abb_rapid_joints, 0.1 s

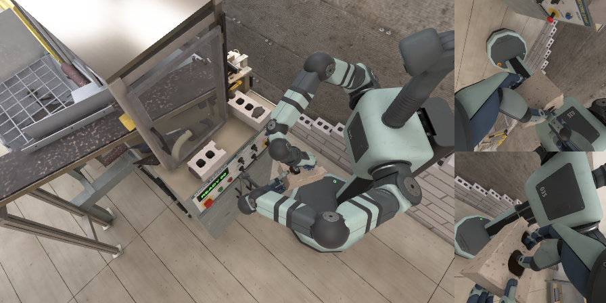R joints 136 -12 42 82 -44 -86 -110, 325 84 1141, -4 14 -99, -97 -26 0, 26, tips 13 20 104, 20 59 105, 5 59 105, -8 34 55. L joints 117 29 45 88 41 -87 19, 380 100 1112, -80 -57 17, 15 9 98, 60, tips 13 -7 105, 18 -82 105, 3 -77 105, -10 -84 101. Torso joints 795. Camera 523 471 2043, 7 -46 -88, -100 1 -9
T_ROB_R: MoveAbsJ [136.2,-12.1,42.0,81.9,-43.7,-85.5,-110.3], vmax, fine, tool0;
T_ROB_R: g_MoveTo 26.0;
T_ROB_R: Set_thumb [13.2,20.3,104.2];
T_ROB_R: Set_index [19.7,58.8,105.2];
T_ROB_R: Set_middle [5.2,59.1,105.1];
T_ROB_R: Set_ring [-8.2,34.1,55.3];
T_ROB_L: MoveAbsJ [117.2,28.8,44.7,87.6,41.1,-87.5,19.3], vmax, fine, tool0;
T_ROB_L: g_MoveTo 59.6;
T_ROB_L: Set_thumb [13.2,-7.2,104.8];
T_ROB_L: Set_index [17.6,-82.1,104.5];
T_ROB_L: Set_middle [3.3,-76.7,105.1];
T_ROB_L: Set_ring [-10.2,-83.7,101.3];
Set_torso [795.5];

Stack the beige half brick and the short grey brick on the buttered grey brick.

T_ROB_R: MoveAbsJ [136.9,-8.5,45.8,82.1,-42.9,-89.0,-107.4], vmax, fine, tool0;
T_ROB_R: Set_thumb [13.1,19.8,104.2];
T_ROB_R: Set_index [19.7,59.5,105.2];
T_ROB_R: Set_middle [5.2,59.2,105.1];
T_ROB_R: Set_ring [-8.2,34.2,54.9];
T_ROB_L: MoveAbsJ [116.9,29.0,45.1,87.5,41.3,-88.4,19.7], vmax, fine, tool0;
T_ROB_L: g_MoveTo 44.9;
T_ROB_L: Set_thumb [15.4,-33.8,100.7];
T_ROB_L: Set_index [16.8,-55.1,104.5];
T_ROB_L: Set_middle [4.2,-65.6,104.2];
T_ROB_L: Set_ring [-9.9,-72.8,102.3];
